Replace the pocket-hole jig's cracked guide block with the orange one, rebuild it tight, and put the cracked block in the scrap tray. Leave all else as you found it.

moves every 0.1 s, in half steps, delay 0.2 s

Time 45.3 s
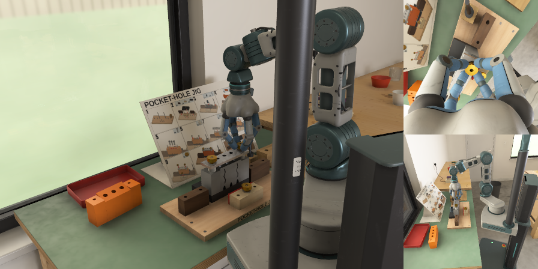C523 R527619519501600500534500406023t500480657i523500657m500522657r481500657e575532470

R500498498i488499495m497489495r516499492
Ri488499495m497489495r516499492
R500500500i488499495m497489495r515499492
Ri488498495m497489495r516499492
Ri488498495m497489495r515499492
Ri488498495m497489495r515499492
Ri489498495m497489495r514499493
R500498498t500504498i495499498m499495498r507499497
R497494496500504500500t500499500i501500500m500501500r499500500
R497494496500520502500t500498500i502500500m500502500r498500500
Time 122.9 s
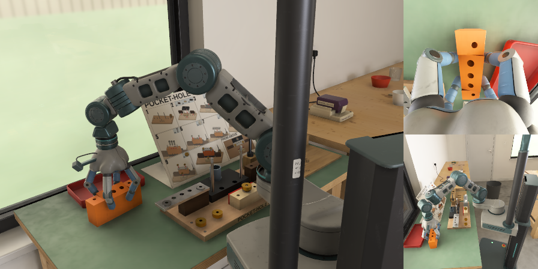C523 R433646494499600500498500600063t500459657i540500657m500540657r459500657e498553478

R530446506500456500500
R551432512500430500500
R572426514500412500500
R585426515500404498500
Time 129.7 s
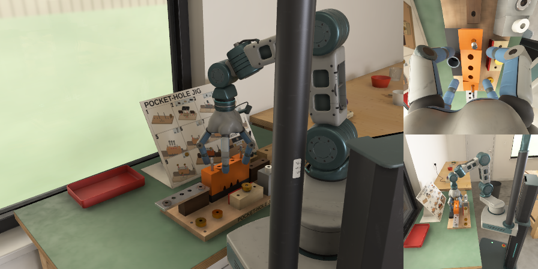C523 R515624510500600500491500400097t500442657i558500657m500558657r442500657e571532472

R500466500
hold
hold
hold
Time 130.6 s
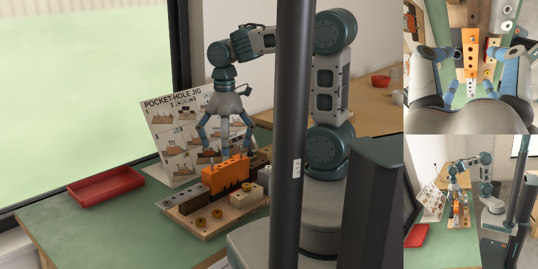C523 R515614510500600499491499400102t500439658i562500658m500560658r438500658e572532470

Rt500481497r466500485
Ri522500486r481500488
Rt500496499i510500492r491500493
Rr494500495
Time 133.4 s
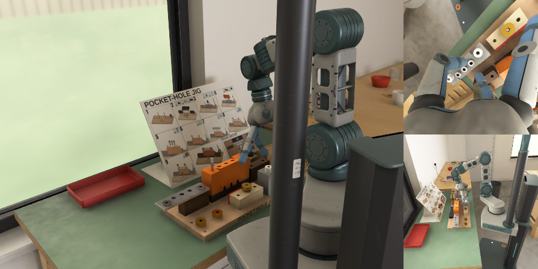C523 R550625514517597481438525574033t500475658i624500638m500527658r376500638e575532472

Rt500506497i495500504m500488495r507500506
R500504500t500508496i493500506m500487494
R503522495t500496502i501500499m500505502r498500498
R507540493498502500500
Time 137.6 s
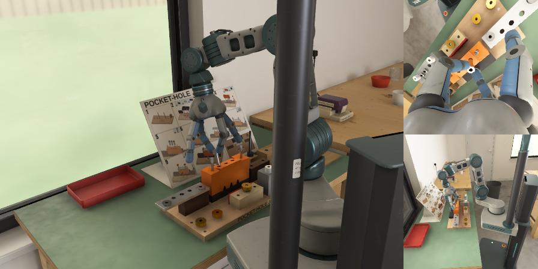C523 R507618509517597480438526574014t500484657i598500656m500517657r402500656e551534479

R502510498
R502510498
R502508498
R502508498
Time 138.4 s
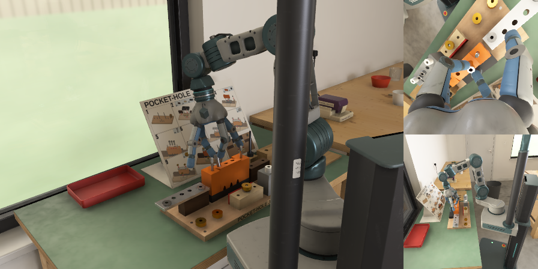C523 R508622508517597480438526574014t500484657i598500656m500517657r402500656e551534480

R502510498
R502510500
R504508499
R502508498
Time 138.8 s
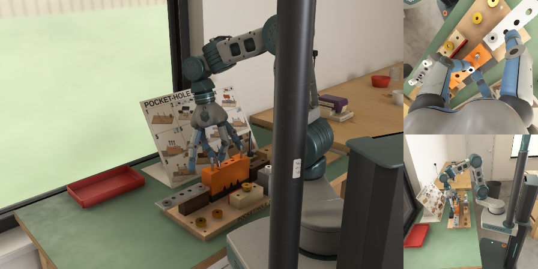C523 R508624507517597480438526574014t500484657i598500656m500517657r402500656e550534480

R502508498
R502510498
R502510498
R502508498
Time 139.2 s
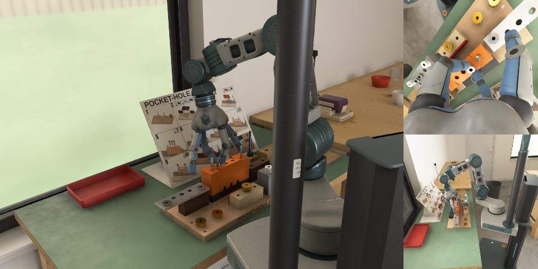C523 R509626507517597480438526574014t500484657i598500656m500517657r402500656e550534480

R502504500
hold
hold
hold
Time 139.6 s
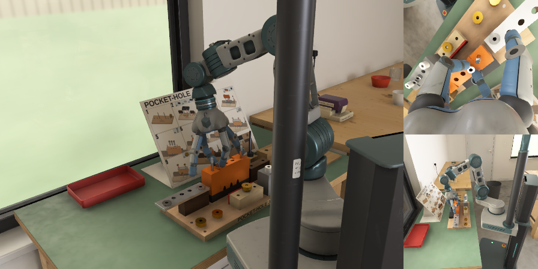C523 R509627507517597480438526574014t500484657i598500656m500517657r402500656e550534480

Rt500504498m500492496
R500498500t500501500m500501500
Rt500498500m500502500
R498494500t500496500m500504500
R496482503t500494500i508500496m500505500r494500497
R497468507t500494500i515500491r484500491
R509458506i515500491r481500488
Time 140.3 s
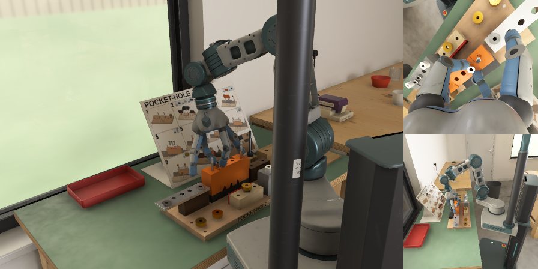C523 R509626507517597480438526574020t500481657i598500656m500520657r402500656e551534480

R529456504i514500490r483500488
R560458502i513500490r488500491
R584464503i511500492r494500495
R598482508r495500495
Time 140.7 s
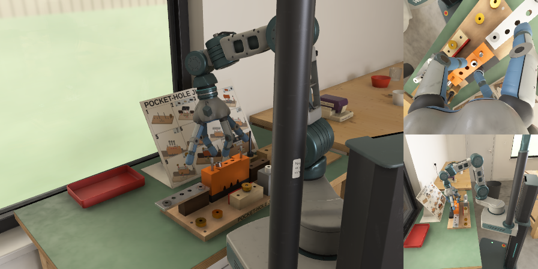C523 R513617508516597481438525574029t500476657i615500646m500524657r383500644e557533476

R599502516i504500497
R597520525500502498500r497500497
R592530530
R587538533
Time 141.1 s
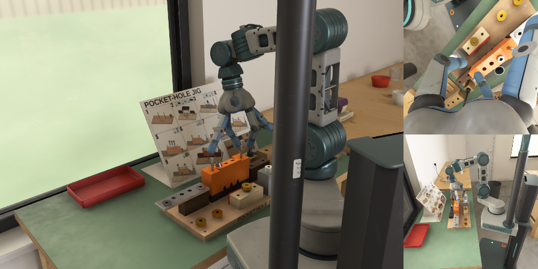C523 R533615510516597480438525574029t500476657i624500639m500524657r377500639e570532471

R580542532
R563536528
R543526520
R520512510
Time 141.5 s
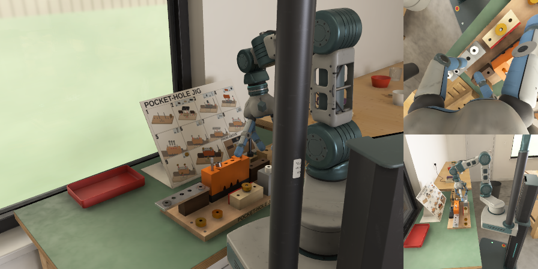C523 R551623517516597480439526575029t500476657i624500638m500524657r376500638e575533473

R507504503
hold
hold
hold
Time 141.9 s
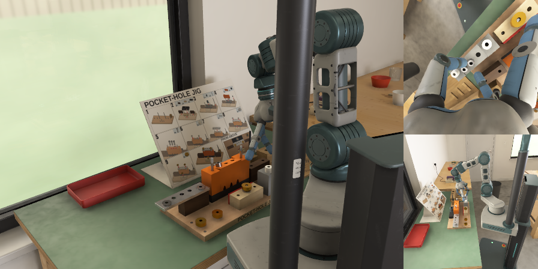C523 R555625519516597480439526575029t500476657i624500638m500524657r376500638e575533474

hold
hold
R503522495
R507542493
R507538493
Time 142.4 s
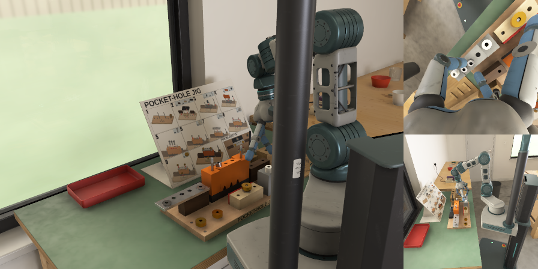C523 R555626519517597480439526575029t500476657i624500638m500524657r376500638e575533474

R505522495
R502510498
hold
hold
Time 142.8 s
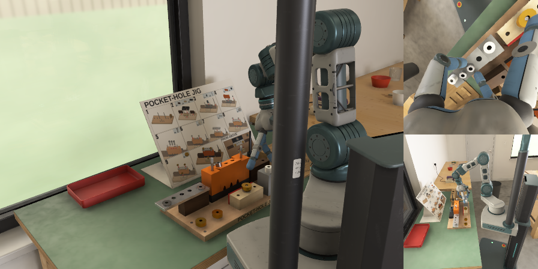C523 R557633517517597480439526575029t500476657i624500638m500524657r376500638e574533476

hold
Rt500504500m500495500
hold
Rm500495500
Rt500504500m500495500
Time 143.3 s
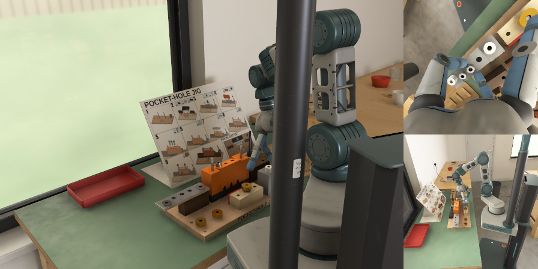C523 R556633517517597480439526575025t500478657i624500638m500522657r376500638e574533475

Rt500504501m500495500
Rm500495500
Rt500501500m500497499
Rt500504497i498500501m500492496r503500503
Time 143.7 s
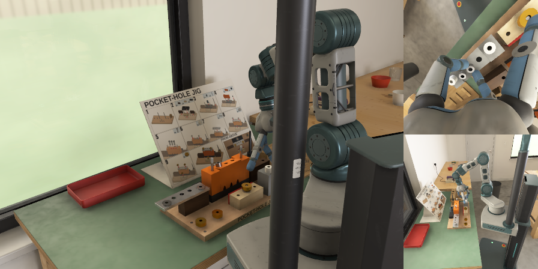C523 R556633517517597480439526575017t500482658i624500638m500517658r376500638e574533475

Rt500508495i495500505m500486492r506500505
Rt500509494i493500506m500485491r507500506
R500494500t500510495i493500505m500485492r507500505
R495464507i493500505r507500505
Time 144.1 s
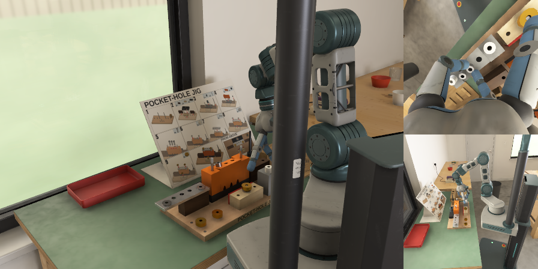C523 R556633517517597480439526575014t500483657i620500642m500515657r380500642e574533475

R486432513i493500505r507500505
R468426511i493500505r507500505
R447438503i493500505r507500505
R425452495i493500505r507500504e478500511
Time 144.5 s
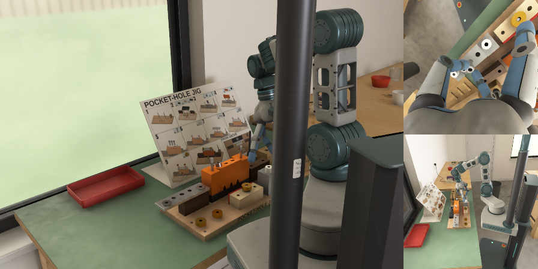C523 R553622519516597481439525575014t500483656i612500648m500515657r388500648e575533473

R406460489i493500504r507500504
R397474485498498500500i494500504r508500504
R392490484
R394502483i497500502r506500503
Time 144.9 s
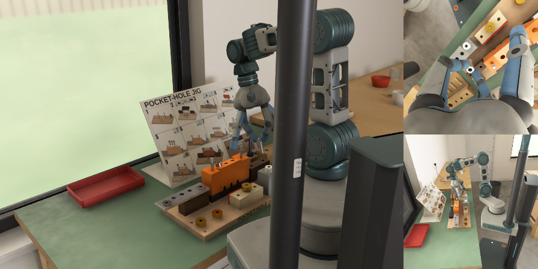C523 R535613517517597480438526574014t500483656i604500653m500515657r396500652e567533476

R403512483i500500499
R428522486
R457524490
R485516495i496500502r501500501
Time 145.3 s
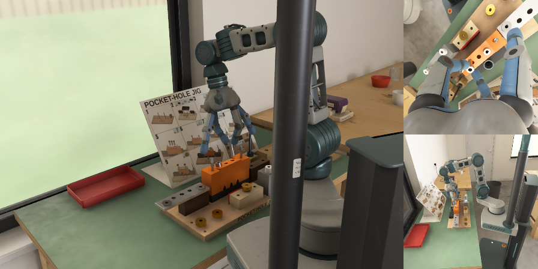C523 R515615514517596480438526574014t500483656i602500654m500515657r402500655e554533480

hold
hold
hold
R500500498
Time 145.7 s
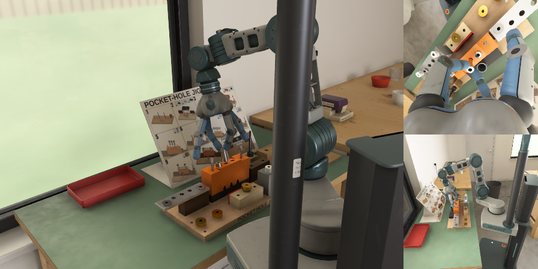C523 R513617513517597480438526574014t500483656i598500656m500515657r403500656e553534480

R498504498
R498506498
R500508498
R502508498
R502510500
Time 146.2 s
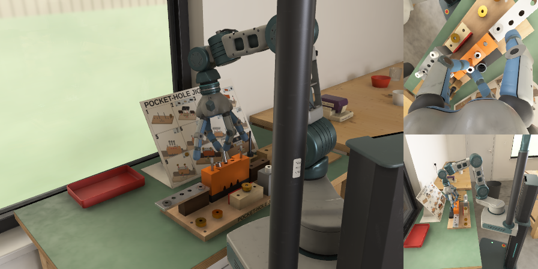C523 R512618513517597480438526574014t500483656i598500656m500515657r403500656e553534480

R502510500
R502508498
R502508498
R502508498
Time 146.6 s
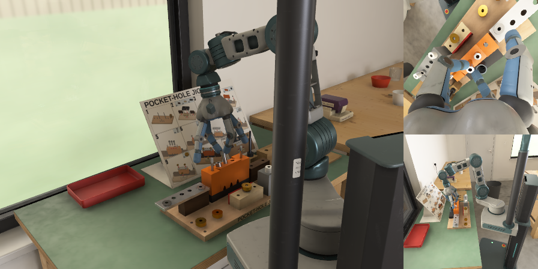C523 R513620513517597480438526574014t500483656i598500656m500515657r403500656e553534481

R504510497
R504510497
R502508498
R500508498
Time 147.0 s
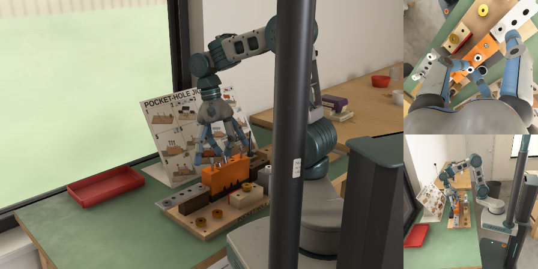C523 R513623512517597480438526574014t500483656i598500656m500515657r403500656e553534481

R502510498
R502510498
R502510500
R502510500
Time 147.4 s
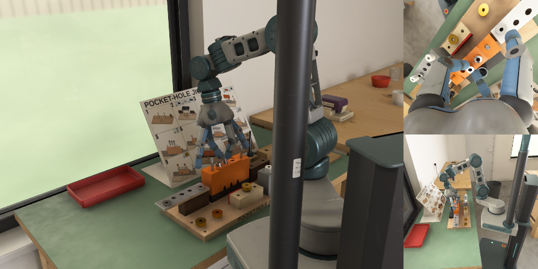C523 R513624512517597480438526574014t500483656i598500656m500515657r403500656e552534481

R502508498
R502508498
R502508498
hold
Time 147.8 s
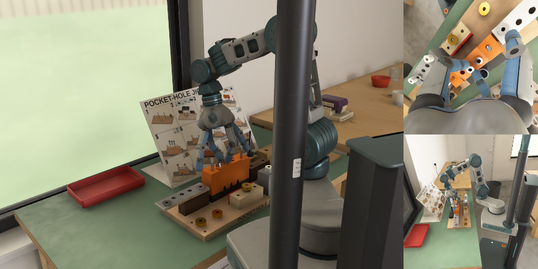C523 R514626511516597480438526574014t500483656i598500656m500515657r403500656e552534481

hold
Rt500507497m500489495
R500498500t500502499m500496498
Rt500499500m500501500
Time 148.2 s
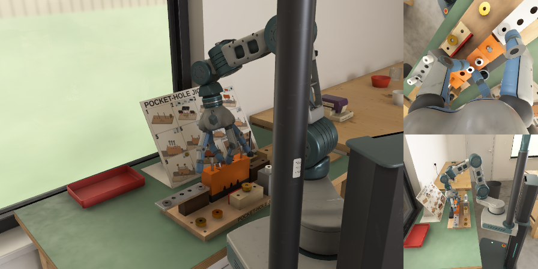C523 R514627511516597480438526574014t500483656i598500656m500515657r403500656e552534481

R498494502t500497500m500503500
R497480505t500495500m500505500
R497466507t500494500i513500493m500507500r487500493
R510454510t500497501i515500491r485500491
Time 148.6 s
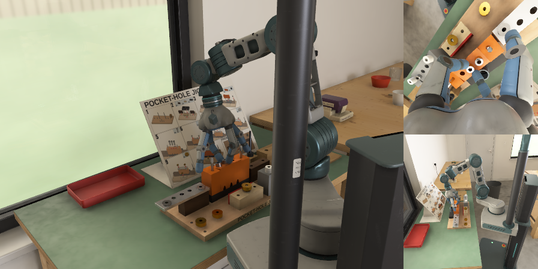C523 R514626512516597480438526574019t500480657i598500656m500518657r403500656e552534481

R531448514i515500491m500503500r485500491
R559448518i513500490m500501500r486500490
R580454520i512500490r488500491
R594474521i509500492r490500492
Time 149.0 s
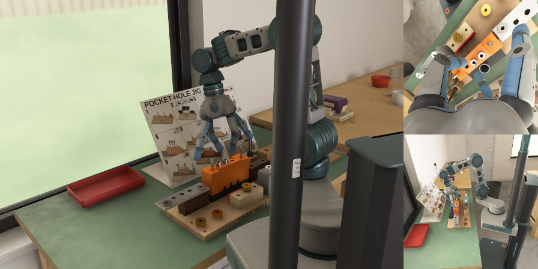C523 R518616514516597480438526574029t500476658i612500648m500524657r388500648e558533478

R600498520i506500495
R598522520t500499500r497500497
R594538521
R590550520
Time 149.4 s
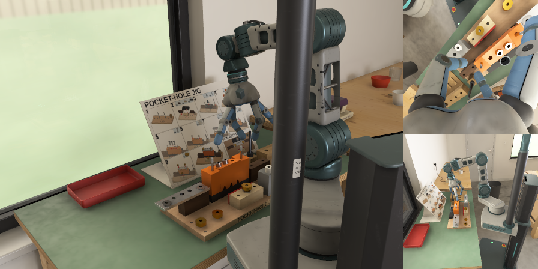C523 R538612518516597480438525574028t500477658i623500639m500524657r377500639e570532475

R583552517502502500500
R564544513
R545530509
R522516506
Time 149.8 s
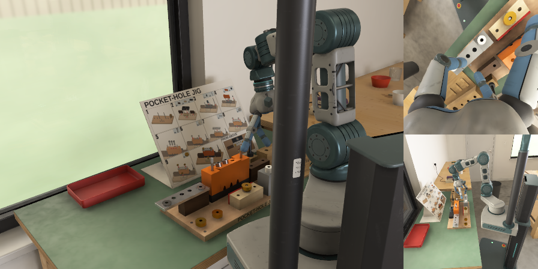C523 R556622522515597480438526575029t500476658i624500638m500524657r376500639e576533476

hold
R500500500
hold
hold
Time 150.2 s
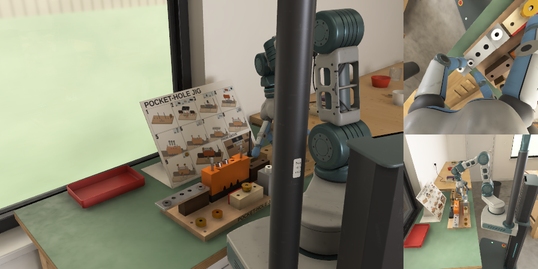C523 R561625523516597480439525575029t500476658i624500638m500524657r376500639e576533476

hold
hold
R503522495
R508542490500498498500
R509538492
